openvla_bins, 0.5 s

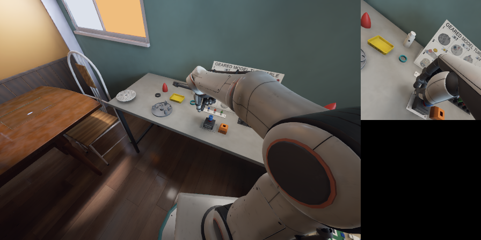R 115 -69 765, 1 68 73, 44 -66 61, 0, tips 22 59 176, 33 75 178, 9 74 177, -14 57 93, -30 55 84. Camera 635, 0 -68 -73

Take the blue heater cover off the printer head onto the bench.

143 133 122 128 128 128 56 127 103 131 131 148 130 129 146 130 128 128 130 128 128 129
